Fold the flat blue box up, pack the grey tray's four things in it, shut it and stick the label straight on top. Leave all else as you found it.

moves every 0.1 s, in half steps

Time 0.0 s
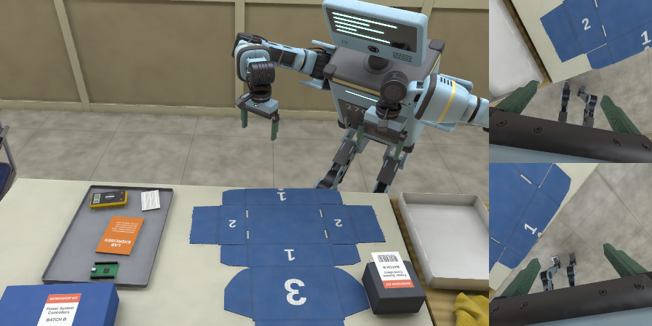C538 R514686527500600501421500562110e504642602 L604679492500600500421500562110e677637471

hold
R500494500e496508499 L500494500e497508497
R500482500e494518493 L500482500e489520490
R500470500e495516492 L499470502e485518488
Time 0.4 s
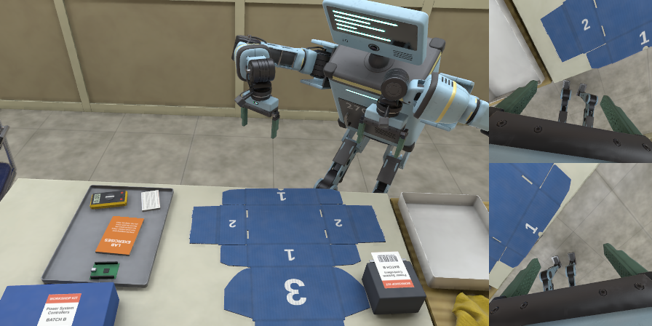C538 R514683527500600501421500562110e504643601 L604676492500600500421500562110e676639470

R500458500e497506490 L499458502499500502500e482510491
R502448501e500498487 L500448500e482500496
R502450501499500502500e502490490 L500452500e485490499
R500456500e503484492 L500456500498500499500e487484500
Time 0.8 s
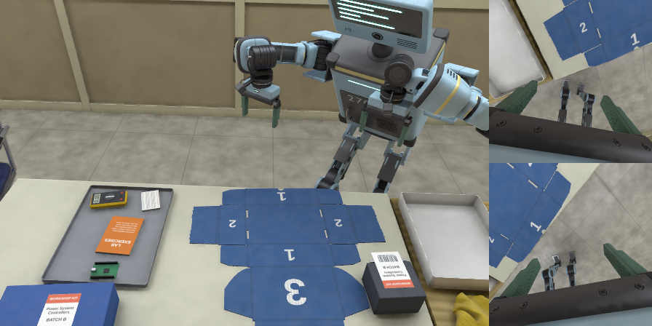C538 R514672527499600500421499562110e504643599 L604666492499600500421499562110e672639468

R500456500500500500500e505480493 L500456500e489478502
R500460500e505480493 L500458500e490478503
R500462500e505482493 L500462500e490480503
R500462500e505484491 L500462500e490480503
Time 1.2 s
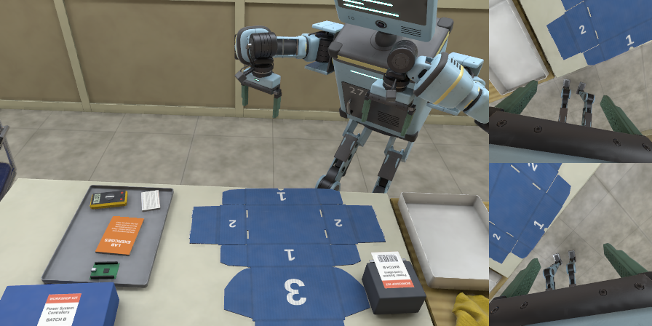C538 R514663527500600500421500562110e505639597 L604656492499600499421500562110e670634469

R498462499e507484492 L498462499e491480501
R500464500e507480492 L500462500e492478504
R500468500e508476496 L500468500e496476505
R500482500e506476502 L500480500e503476503
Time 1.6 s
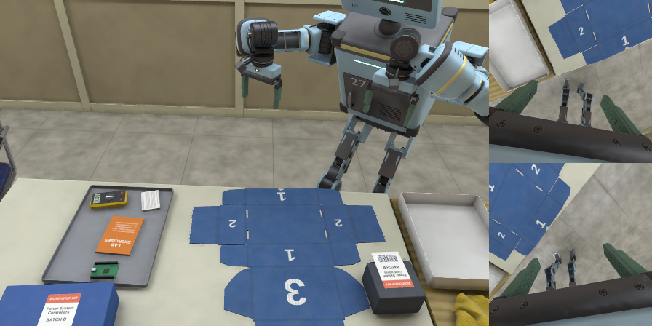C538 R514656527499600500421499562110e506634596 L604649492499600499421500562110e669629470

R498496499501500498500 L498494499503500499500
hold
hold
hold
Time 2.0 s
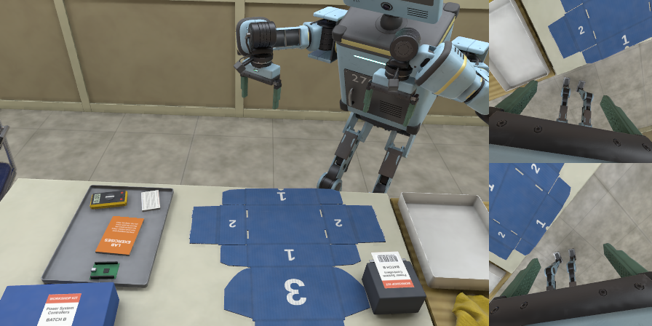C538 R514656527500600501421500562110e506633596 L603649492500600500421500562110e669628470

R502496501
hold
B501498502
B502495504
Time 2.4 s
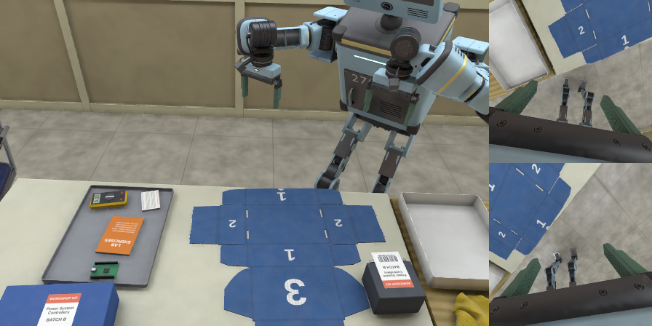C538 R514656526500600501421500561110e506633596 L604649492500600500421499561110e669628470

B503492507
B503489509
L500500500 B505486512
B506484515
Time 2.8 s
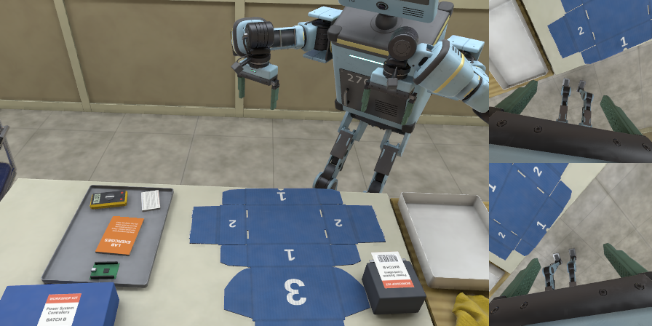C538 R511656524500600500419500559110e502633594 L602649492500600500419500559110e668628472

B507481518
B508478520
B509475522
B510473523
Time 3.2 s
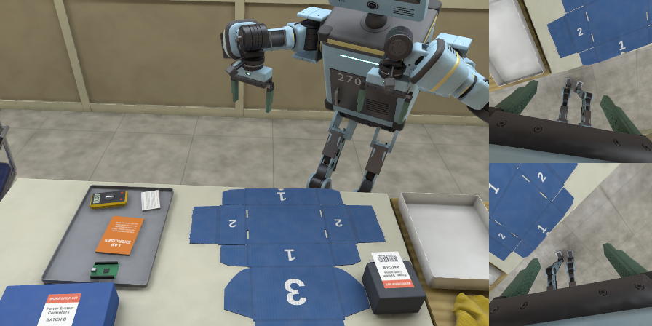C538 R506656519500600501416500554110e493633588 L599649493500600500416500554110e667628477

B511471525
B511469528
B512467530
B513466531
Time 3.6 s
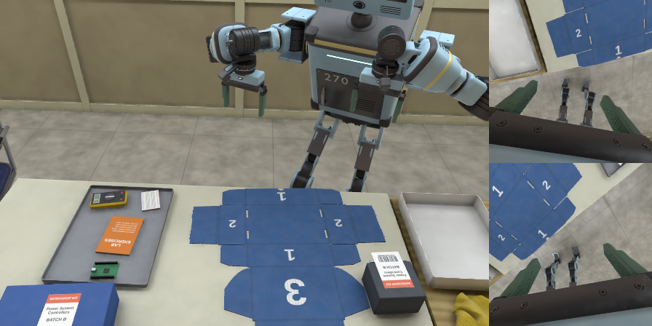C538 R501656513500600501412500547110e481633580 L595649494500600500412499547110e663628484

B513465531
B514463532
B514462534
B515461535
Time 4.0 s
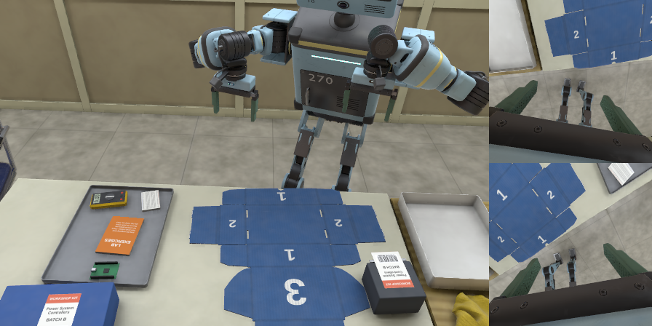C538 R493656503500600501407500537110e468633569 L589649495500600500407500537110e659628491

B515461535
B515461534
B515461535
B515461535
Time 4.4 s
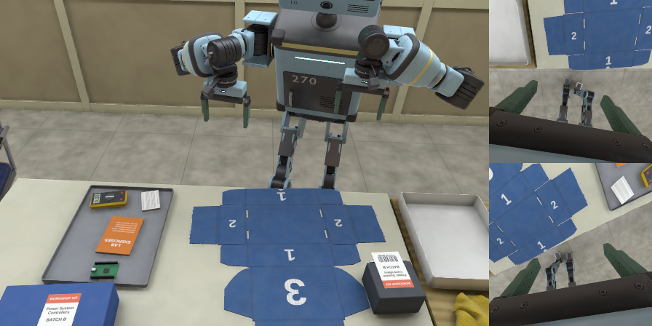C538 R487656493500600501404500527110e455633556 L583649494500600500404500527110e653628498

B514462534
B514463533
B514464533
B513465532
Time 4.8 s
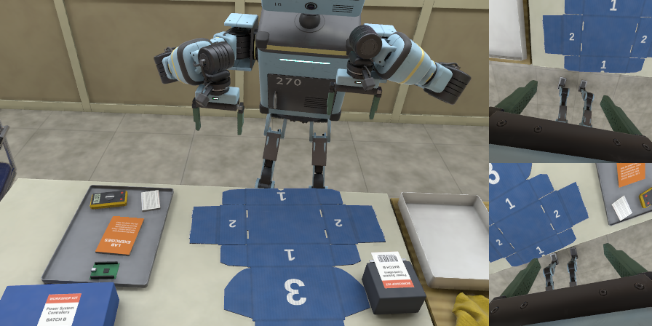C538 R482656482500600501401500517110e444633542 L578649494500600500401500517110e647628505

B512466530
B512467528
B512469527
B511472526
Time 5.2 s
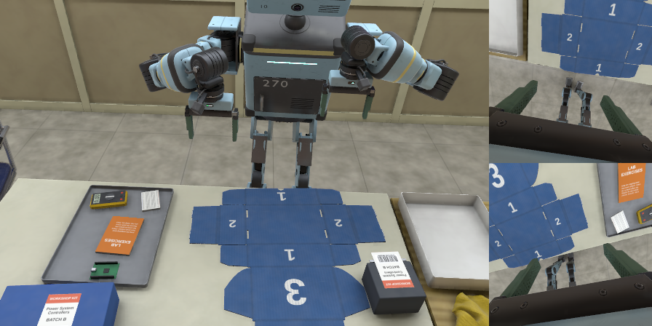C538 R479656473500600501400500509110e436633529 L573649493500600500400500509110e641628510

B509475523
B508477521
B508479519
B507481516
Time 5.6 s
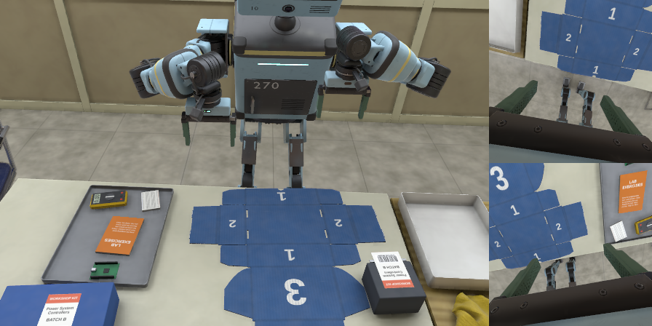C538 R477656467500600501400500503110e431633519 L570649492500600500400500503110e636628513

B506484514
B504487512
B503490509
B502493506
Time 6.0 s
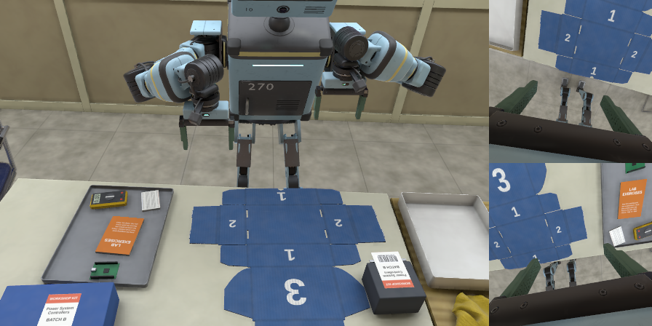C538 R477656463500600501400500499110e428633513 L568649491500600500400500499110e634628515

hold
hold
hold
hold
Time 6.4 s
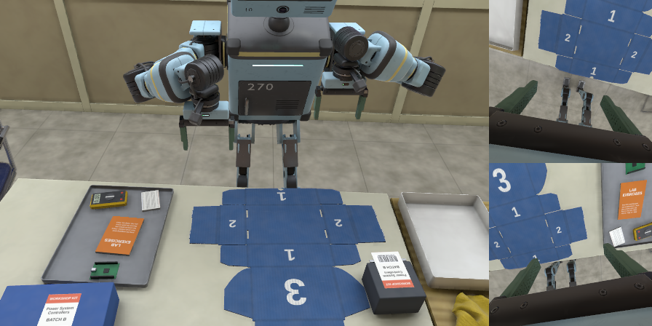C538 R477656463500600501400500499110e427633512 L569649491500600500400500499110e633628515

hold
hold
hold
hold
R502542529500500500460e468500518 L457498525519484524460e506486507
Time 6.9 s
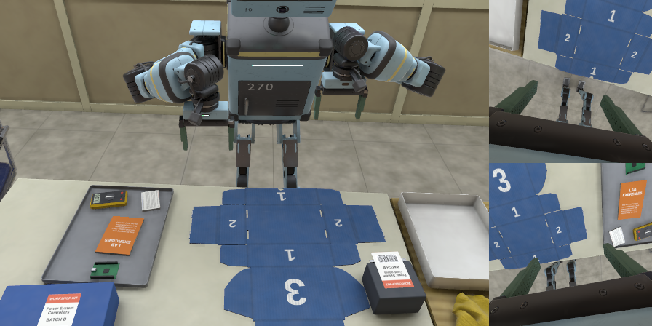C538 R477656463500600501400500499110e427633512 L568649491500600500400500499110e633628515

R503586556500500500460e440498535 L412496549539466551460e514488509
R502604571500500500460e439510539 L396488558547458558460e512516502
R503604572500500500460e452530531 L396482556549458558460
R505602568500500500460e460544528 L411466544553458552460e503556497
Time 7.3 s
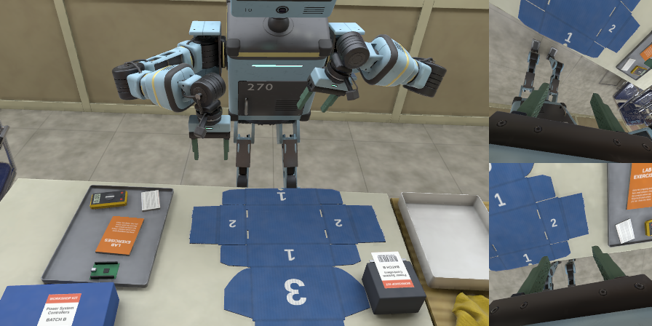C538 R477676476499600500400499499066e416636520 L548647502459588524411467467066e635630516

R503602567501500498460e464546529 L424452534560458545460
R503604567501500498460 L430442528565458543460
R502606565500500500463 L436434523566460541463
R503610550 L449432511567462537500
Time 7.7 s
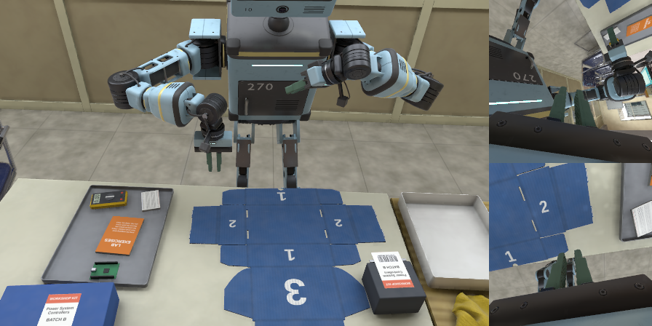C538 R478696489500600500400500499015e409646525 L534637508429559538436466431016e636640516

R503614533 L459432496569462532500
R500618517 L471434481573464529500
R500614506 L479434471573468527500e513526511
R499570502 L483436464574470525500e510518508
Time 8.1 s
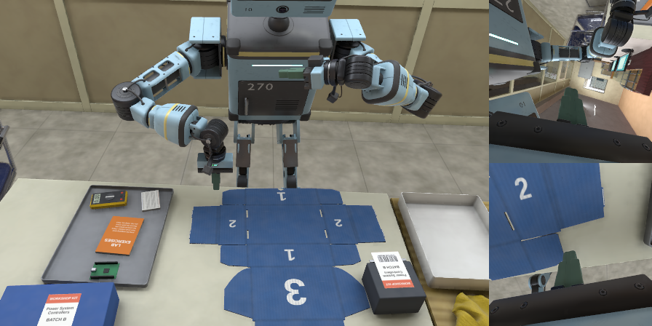C538 R479724496500600500400500499000e410658528 L526620505407515535466504406000e638647518

R500524500 L488438457576468526500e513516511
L498454448576470524500
L506466436576472524500
L512478426577474522500
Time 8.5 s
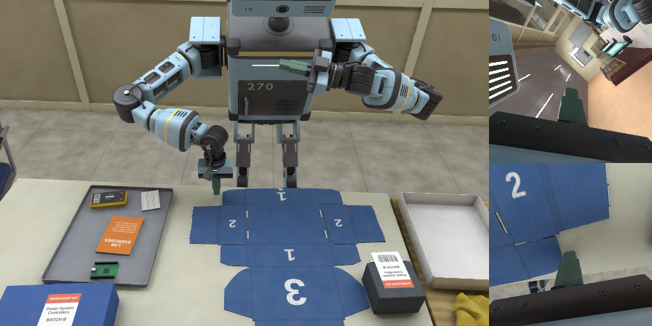C538 R479727496500600500400500499000e410659528 L525610494402484512481552416000e640651520

L518480423577476522500
L520488422579476523500
L522498423579474523500
L530516424577474522500
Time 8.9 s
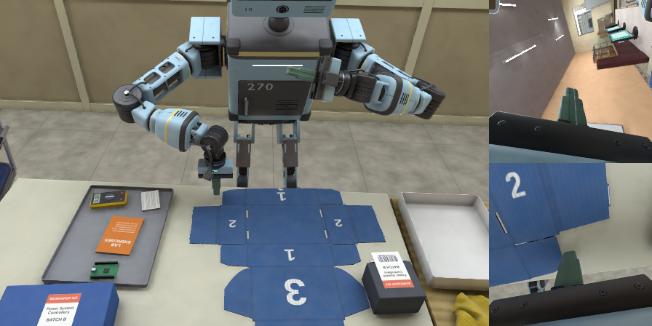C538 R479727496500600500400500499000e410659528 L529607477407470480481588456000e644650523

L537536424577476522500
L539550423578476520500
L540556425578474520500
L542562432577474522500e512486509
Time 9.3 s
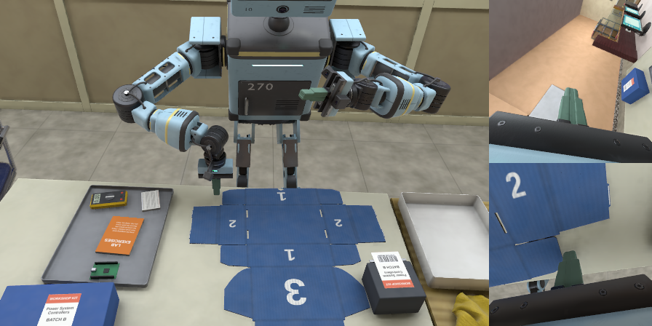C538 R479727496500600500400500499000e410659528 L538617461418477447469595506000e648647526

L545572442577472522500e510492508
L548588456576470519500
L550600469577470518500
L551610476577468518500
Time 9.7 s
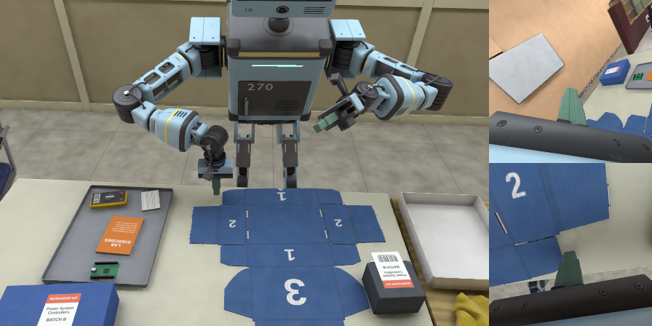C538 R478727496500600500400500499000e410659528 L548635451434503425449572547000e651646528

L551610483577466518500
L552614498575464515500e508498507
L556614516574462512500e511496510
L559614537574460508500e509498510
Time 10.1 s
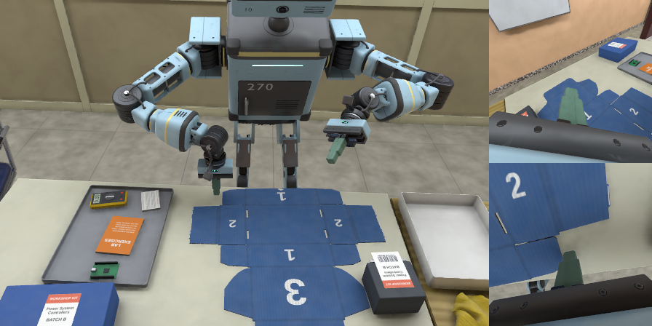C538 R478727496500600500400500499000e410659528 L559660450453540422427532561000e653646530

L558616551574460506500e509504510
L559614560573458504500e506504507
L559608566572458501500e504504506
L561592584569458493500e504500506
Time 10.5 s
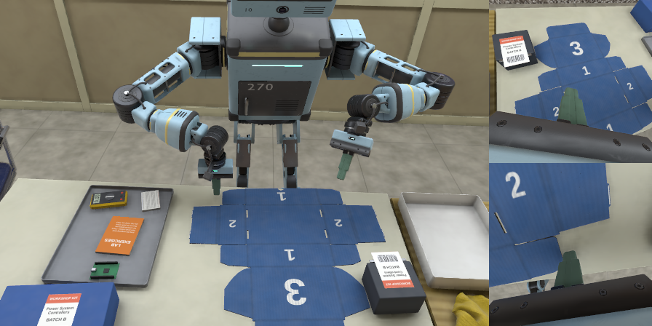C538 R479727496500600500400500499000e410659528 L572685463472578443410499543000e654647532

L561576599566458488500e506498507
L562566608566458484500e506500507
L560566609562462482500e507506509
L550578591552468485500e504518508
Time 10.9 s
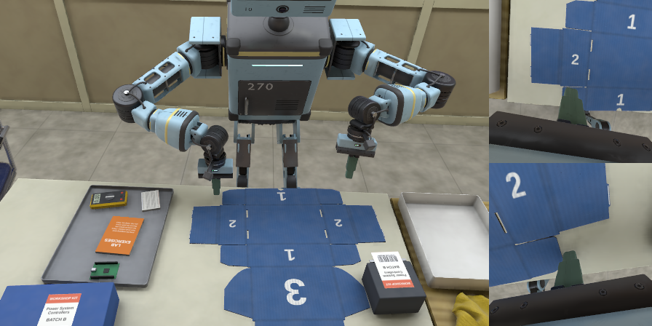C538 R478727496500600500400500499000e410659528 L585700485493598481401495512000e656648534

L536598569541476487500e500534506
L518612537522486493500e494544504
L504612512507496498500e491544501
L501574503
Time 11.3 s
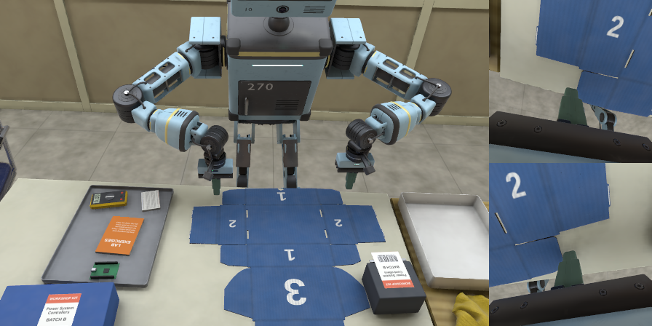C538 R479727496500600500400500499000e410659528 L590723495500600500400500499000e655656535

L500524500500500500500
hold
hold
R503520499 L500518500
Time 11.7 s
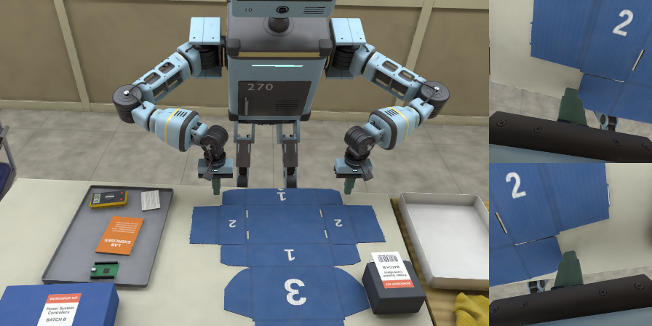C538 R478727496500600500400500499000e410659528 L590726495500600500400500499000e655657535

R505536498 L500534500
R503530499 L497530501
R500514500 L496514499
R500506500
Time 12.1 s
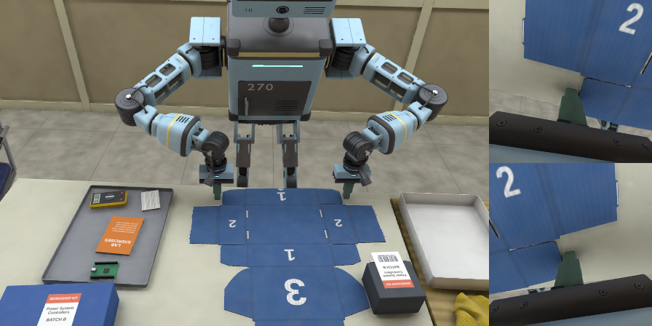C538 R479732495500600500400500499000e411662528 L590732495500600500400500499000e654660535

L500502500
hold
hold
L500502500
L500506500
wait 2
R504502501 L497504501
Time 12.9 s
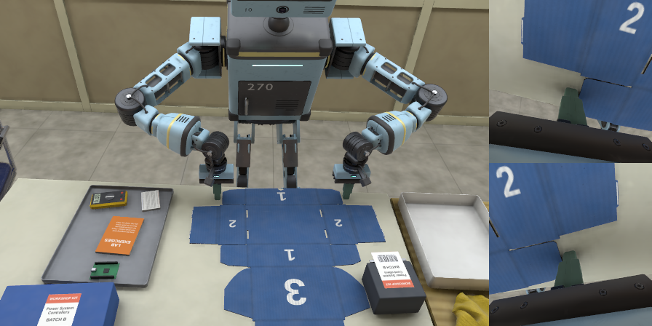C538 R479732495500600500400500499000e411662528 L590732495500600500400500499000e654660535

R506500500 L494500500
R511500500 L489500500
R511500500 L489500500
R508500501 L494500500
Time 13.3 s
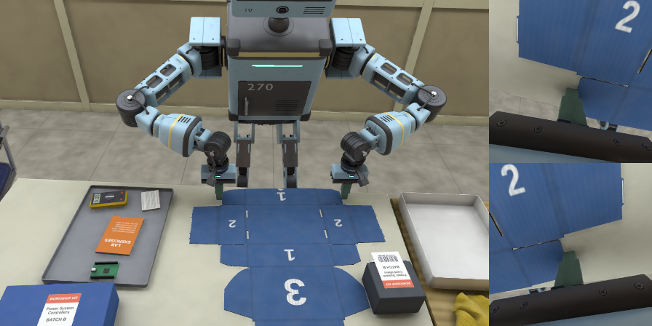C538 R481732495500600500400500499000e412663527 L588732495500600500400500499000e653661534

hold
hold
R506484500 L496484500
R508468501 L494468500
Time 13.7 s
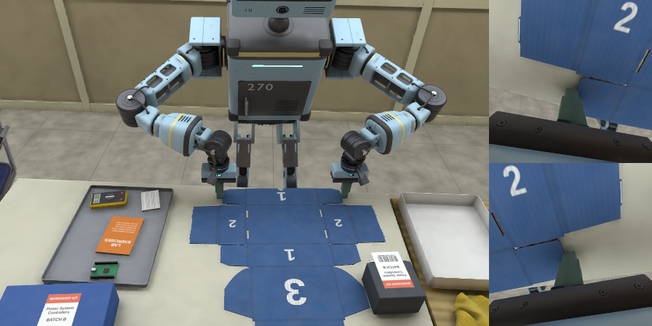C538 R481730496499600500400499499000e412662527 L588730495501600500400501499000e653660534

R513458500 L487460500
R515460501 L485462501
R519462501 L480462501
R522466499 L478466501
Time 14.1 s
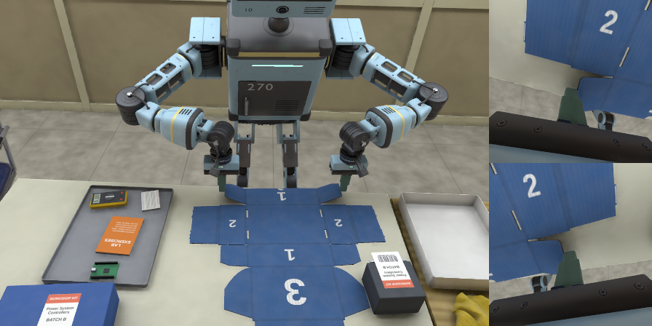C538 R484722496499600500400499499000e413659525 L586722495501600500400501499000e653658532

R517478500 L485480501
R504494500 L496496500
R479512499 L519512501e512494513
R460526498 L540526500
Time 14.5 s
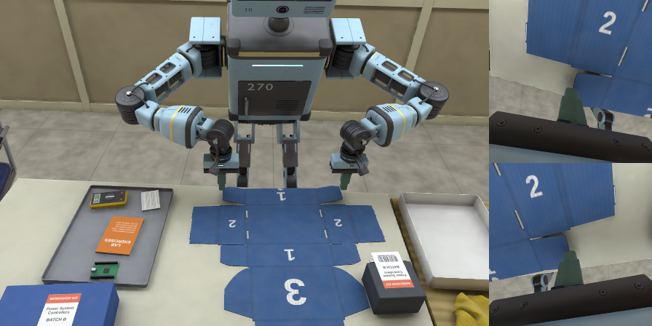C538 R482722495500600500400500499000e413659525 L588722495500600500400500499000e653656532

R466544500 L534542500
R485554501 L513554500
R496536499 L503536499
R500512500e501498498 L500512500
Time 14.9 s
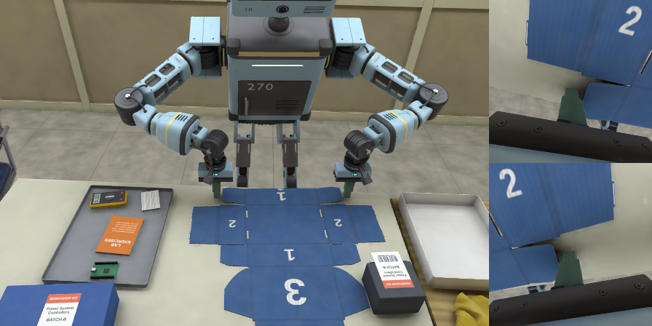C538 R479730495500600500400500499000e410662529 L591730495500600500400500499000e654659535

R500500500
hold
R502502501 L498500499
R509506499 L489506500
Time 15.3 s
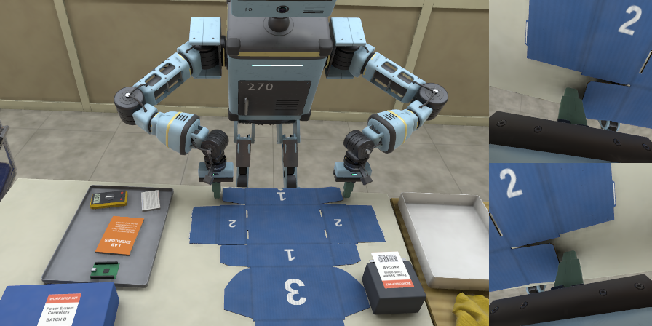C538 R479730496500600500400500499000e410661528 L590730495500600500400500499000e654659535

R517504500 L480504501
R523482500 L477482500
R528454500 L475454499
R536444500 L464444500
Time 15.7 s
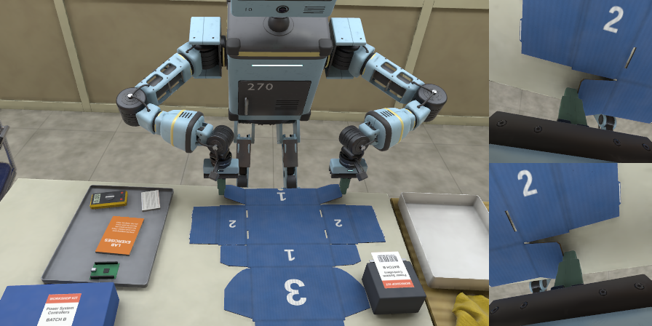C538 R484725495499600500400499499000e413661526 L586725495500600500400500499000e652659533

R546450502 L455450501e477484470
R557462502 L444462501e469486463
R564472500 L438472501
R566484501e551496465 L436484500
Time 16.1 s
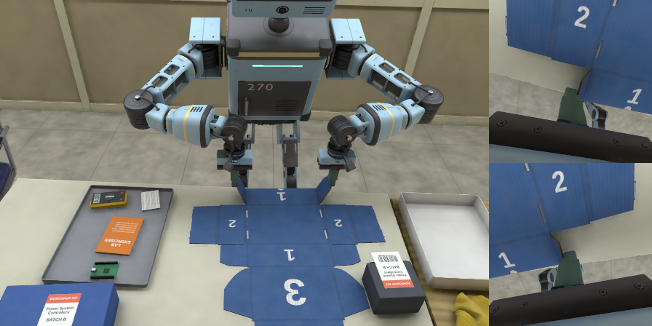C538 R496717496500600500400500499000e421659519 L574717495500600500400500499000e646656526

R566492501 L437492498
R563508502 L437508498
R559522501 L439522499
R553534500 L447536500
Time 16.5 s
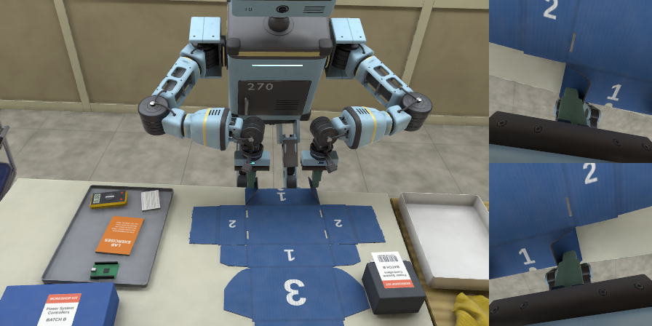C538 R509720496499600500400499499000e433661513 L560719495500600500400500499000e635659518

R544544501 L456544499498500499500
R532546501 L470546500
R519544501 L481542499
R511536500 L490536498
